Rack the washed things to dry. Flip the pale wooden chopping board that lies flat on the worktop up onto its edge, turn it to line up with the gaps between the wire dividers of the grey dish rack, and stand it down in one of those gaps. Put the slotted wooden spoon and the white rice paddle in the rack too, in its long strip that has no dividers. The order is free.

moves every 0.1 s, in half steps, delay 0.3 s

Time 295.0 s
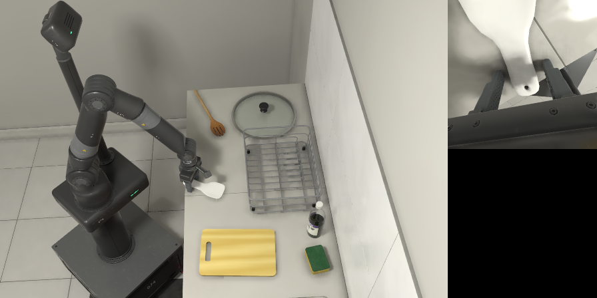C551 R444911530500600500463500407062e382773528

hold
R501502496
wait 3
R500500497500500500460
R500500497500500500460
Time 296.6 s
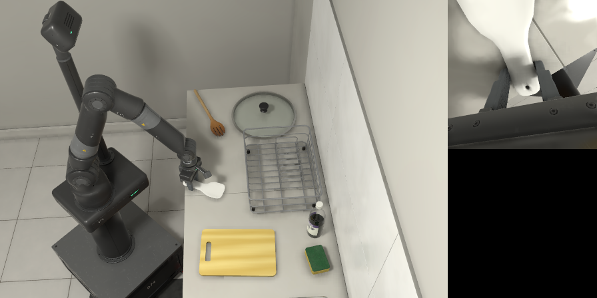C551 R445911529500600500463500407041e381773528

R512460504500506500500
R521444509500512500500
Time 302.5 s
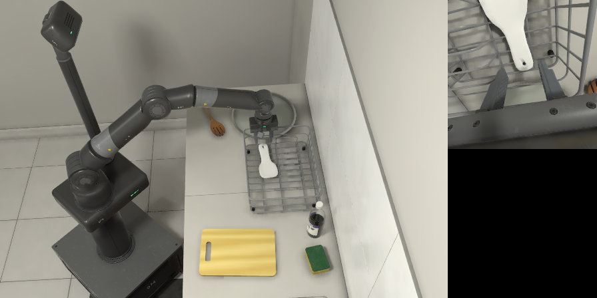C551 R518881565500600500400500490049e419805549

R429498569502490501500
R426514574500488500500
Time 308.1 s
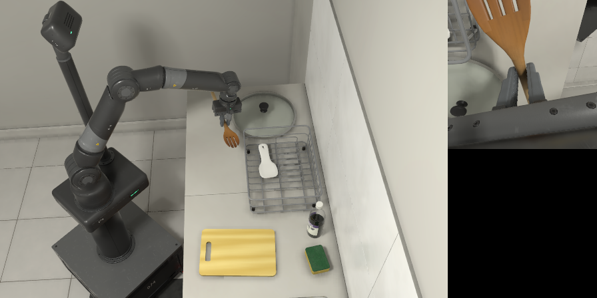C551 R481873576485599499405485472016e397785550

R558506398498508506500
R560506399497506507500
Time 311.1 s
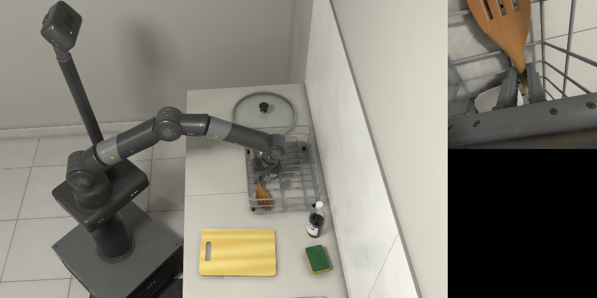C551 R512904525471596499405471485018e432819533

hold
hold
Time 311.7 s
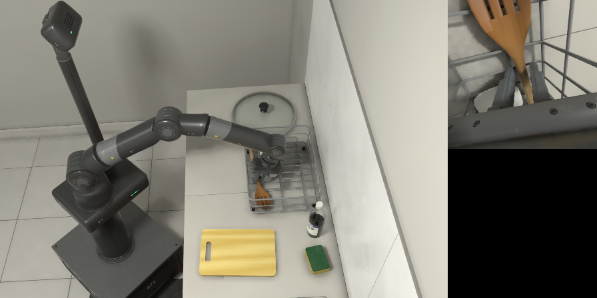C551 R512904525471596499405471485025e432819533

R495404493
R489402488498500499500
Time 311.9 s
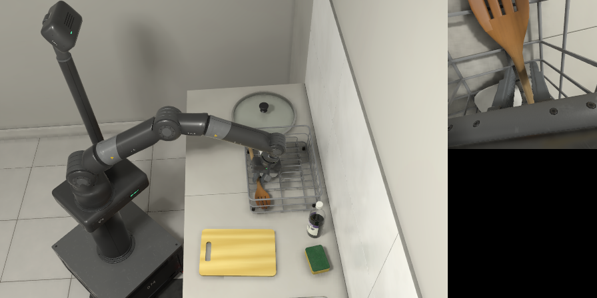C551 R512900525471596499405472485025e431817533

R474416472497502497500
R459436455494502495500
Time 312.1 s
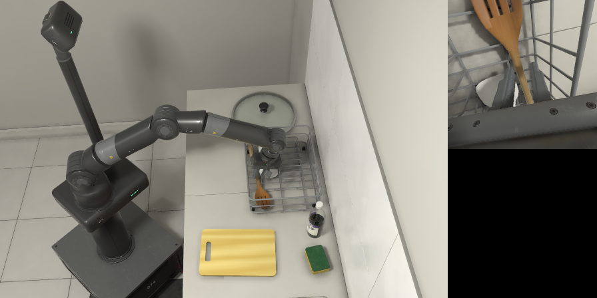C551 R512893525471596499405472485025e430815532

R443460434491504492500
R432480422489504491500
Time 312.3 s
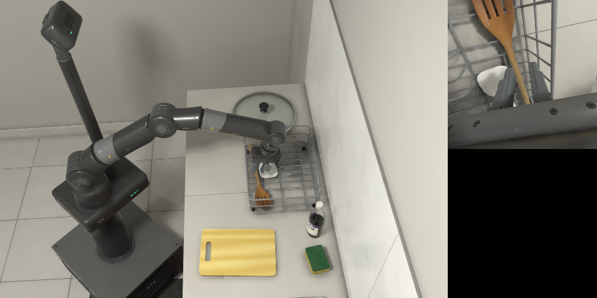C551 R511882524472596499405472485025e428811532

R426500413488504490500
R430512408488504490500
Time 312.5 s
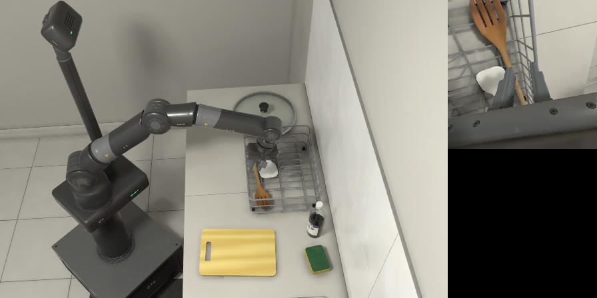C551 R507875520474596497405473486025e423805531

R434524406488506490500
R438532404486506489500
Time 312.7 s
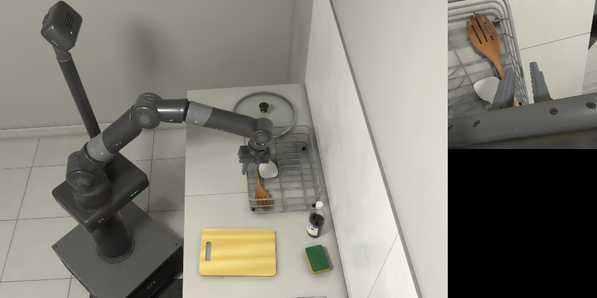C551 R500873512477597493404476489025e415796530

R438536404486504489500
R438536404488504490500
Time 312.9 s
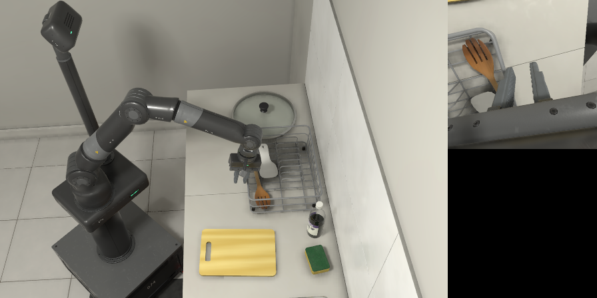C551 R492874503481598489403480491025e408790529

R438536404488504490500
R437536406486504489500
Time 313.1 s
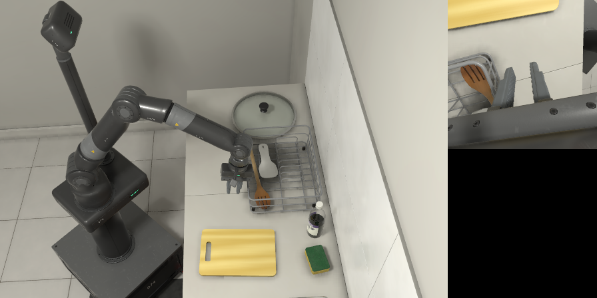C551 R484878490485598484401484495025e401784526

R437536403486506489500
R440534406488506490500
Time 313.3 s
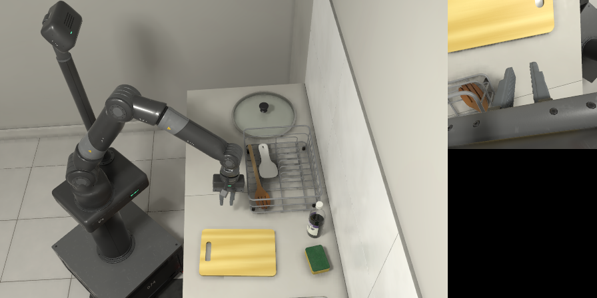C551 R477882480489597480401488497025e398781524

R444532414489504491500
R450528424489502491500
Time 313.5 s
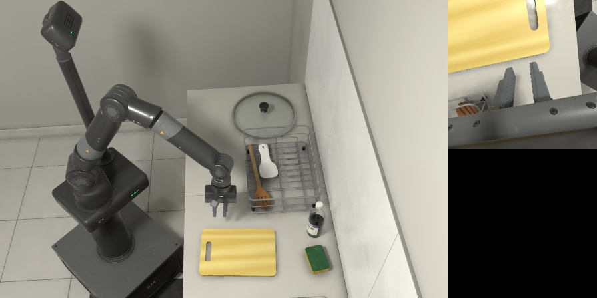C551 R472885473492597476400491499025e396780523

R464520446492502494500
R478514464495502496500e503502503
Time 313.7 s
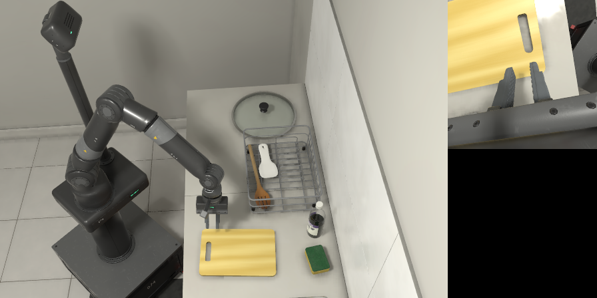C551 R466888463495596472400495501025e394779521

R489506481
hold
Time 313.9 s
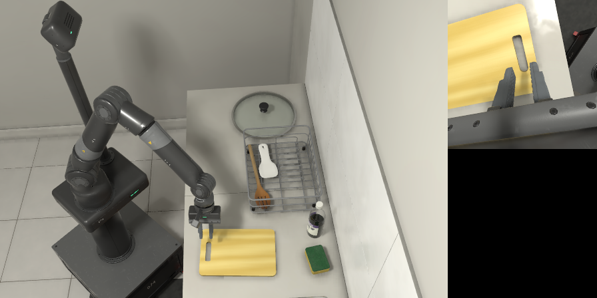C551 R460891455497595468400498502025e392779519

hold
R500514500500500500504
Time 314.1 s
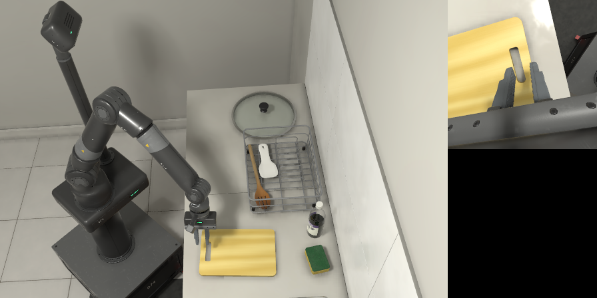C551 R457893451499594466400500503025e393779519

R500528500
R499548502
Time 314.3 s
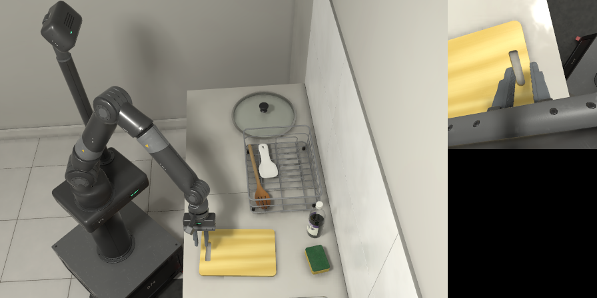C551 R457893451499594466400500503025e393779519

R500562500
R500566500
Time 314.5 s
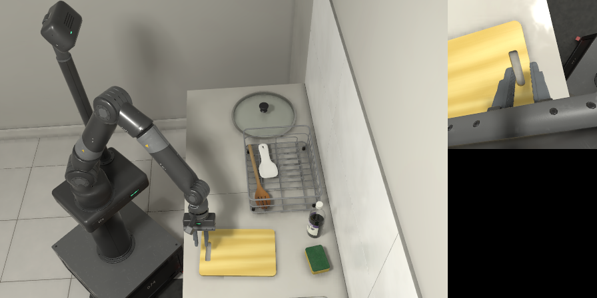C551 R457895451499594466400500503025e394779519

R498558499
R500540500
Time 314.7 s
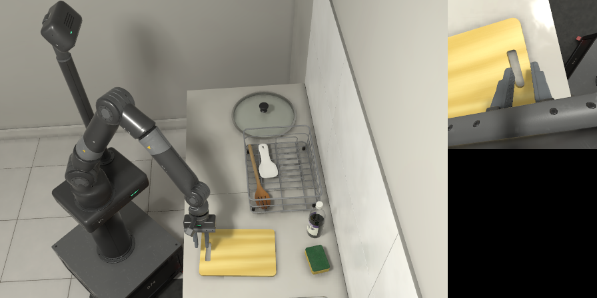C551 R457898451499594466400500503029e395780519

R501522498
hold
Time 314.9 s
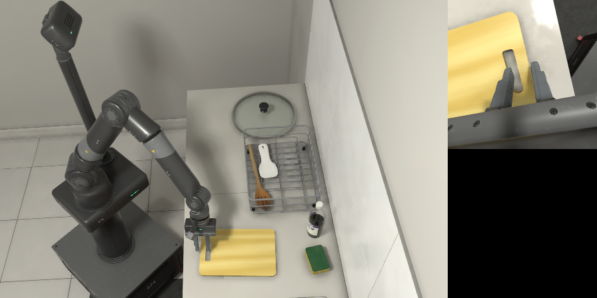C551 R457905451499594466400500503029e400783519

R500504497
hold
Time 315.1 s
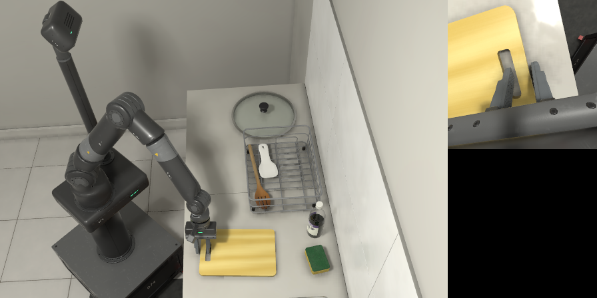C551 R457910452499594466400500503029e403785519

hold
R500504497500500500471
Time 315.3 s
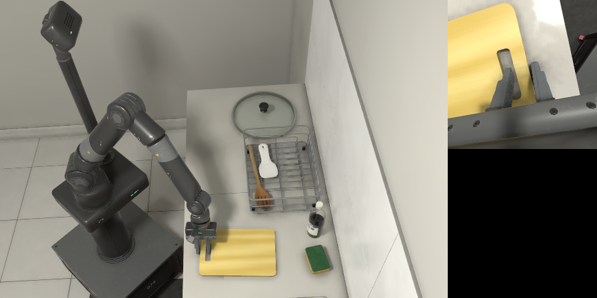C551 R457910452499594466400500503029e403785518

hold
hold
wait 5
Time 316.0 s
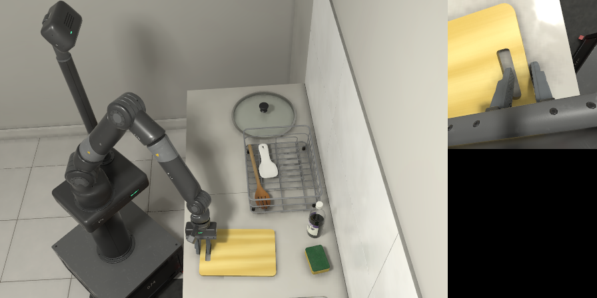C551 R457910452499594466400500503025e403785519

R501500496500498500500
R502492488499494504500
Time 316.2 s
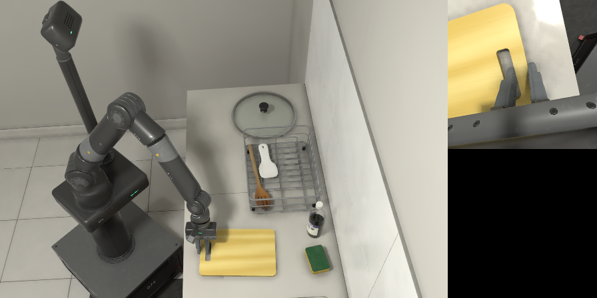C551 R457910452499594466400500503020e403785519

R503474477500488510500
R505456468499480517500
R510446462498474522500
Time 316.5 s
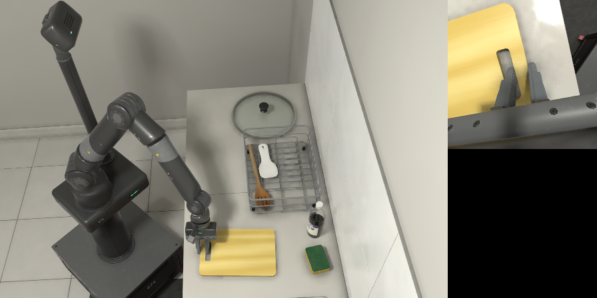C551 R457910451499594466400500503020e403785519

R515438458497472523500
R517436457496470525500
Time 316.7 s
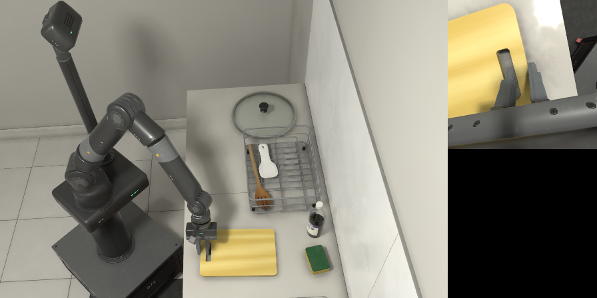C551 R457908449497594466400496499020e402785517

R523436459494470523500
R526438462491472524500
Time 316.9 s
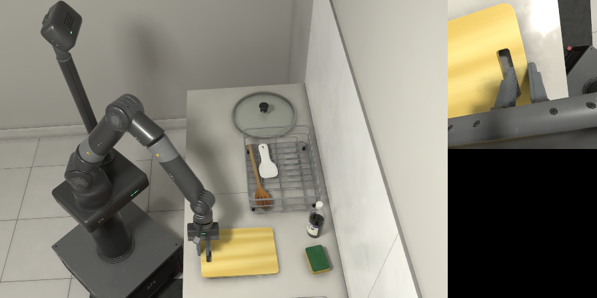C551 R458902446492593465401487490020e402785516

R529440464491472524500
R532440469490472522500
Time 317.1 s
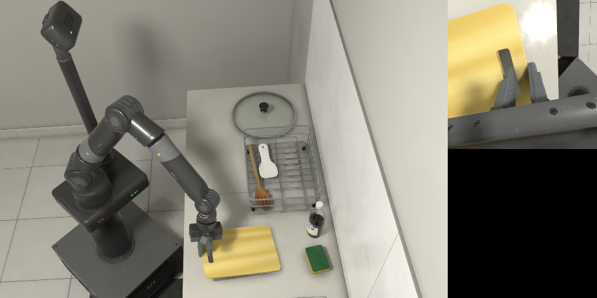C551 R460894440486591461406475476020e402785514

R535440472487472523500
R539442477487472523500
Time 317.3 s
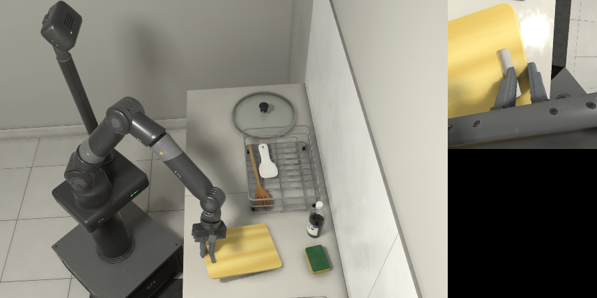C551 R463887437481588457412466468020e404786514

R540444478485472522500
R542444485482472522500
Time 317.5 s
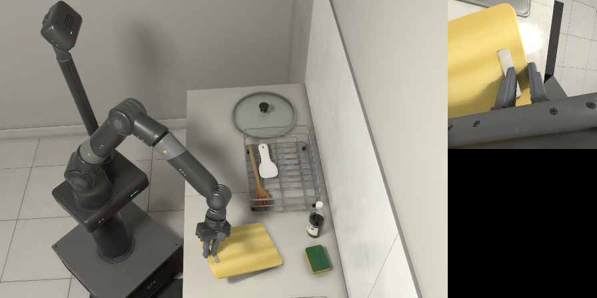C551 R466882434479586453417459462020e404787514

R547446492482472522500
R549448496481474521500
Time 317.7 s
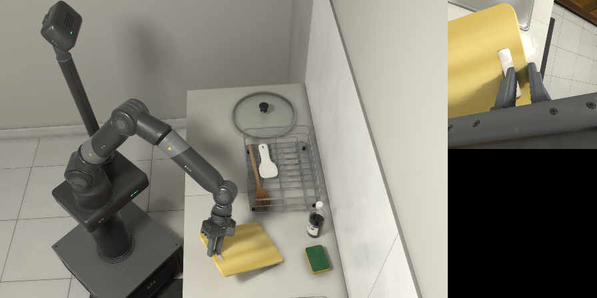C551 R471875431476580445428447454020e407789515

R548448500479474519500
R551450507479474519500
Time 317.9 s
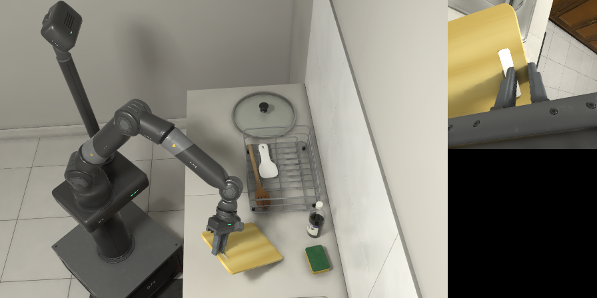C551 R474870430476576439436441452020e408790515

R551454513478474518500
R553458520476476517500
